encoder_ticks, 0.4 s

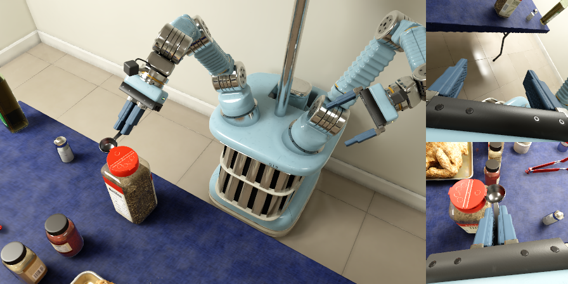R joints -16 32 25 48 -62 73 -159, 678 -138 227, 77 -14 -63, 1 -97 22, 10. L joints 9 -27 -10 104 34 75 131, 356 282 188, 57 -66 -49, -53 -75 38, 94. Torso joints 248. Camera 1066 352 851, -56 -35 -75, -53 85 0
1863,2407,2336,2588,1337,2876,238,10,2145,1746,1939,3231,2438,2905,3539,94,248

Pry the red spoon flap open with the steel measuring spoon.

1892,2390,2356,2605,1383,2835,285,0,2145,1746,1939,3231,2438,2905,3539,94,248
